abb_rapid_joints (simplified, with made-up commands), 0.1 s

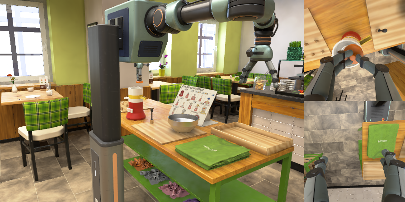R joints -3 93 119 91 -86 -61, 392 -430 440, 0 0 -100, 0 100 0, 126, tips 0 -75 146, 12 74 147, -12 74 147. L joints 18 62 68 58 -97 49, 435 652 337, 0 0 -100, -36 -93 0, 4, tips 0 10 144, 12 -11 146, -12 -11 146. Torso joints 932. Base. Camera -482 -1002 562, 52 83 -21, 85 -53 0
T_ROB_R: MoveAbsJ [-3.1,93.3,119.2,91.5,-85.7,-60.8], v10, fine, tool0;
T_ROB_R: g_MoveTo 126.1;
T_ROB_R: Set_thumb [0.0,-74.9,145.6];
T_ROB_R: Set_index [11.5,73.6,146.7];
T_ROB_R: Set_middle [-11.5,73.6,146.7];
T_ROB_L: MoveAbsJ [18.4,62.2,67.6,57.6,-97.1,49.1], v10, fine, tool0;
T_ROB_L: g_MoveTo 4.0;
T_ROB_L: Set_thumb [0.0,10.2,144.3];
T_ROB_L: Set_index [11.5,-11.2,146.2];
T_ROB_L: Set_middle [-11.5,-10.7,145.5];
Set_torso [931.9];
Set_base [0.0,0.0,0.0];

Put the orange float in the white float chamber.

T_ROB_R: MoveAbsJ [-4.2,95.0,119.1,92.4,-84.0,-60.9], v80, fine, tool0;
T_ROB_L: MoveAbsJ [17.6,62.5,60.3,57.8,-92.7,42.9], v300, fine, tool0;
T_ROB_L: g_MoveTo 0.0;
T_ROB_L: Set_thumb [0.0,0.3,139.5];
T_ROB_L: Set_index [11.5,-2.2,142.7];
T_ROB_L: Set_middle [-11.5,-3.5,142.5];
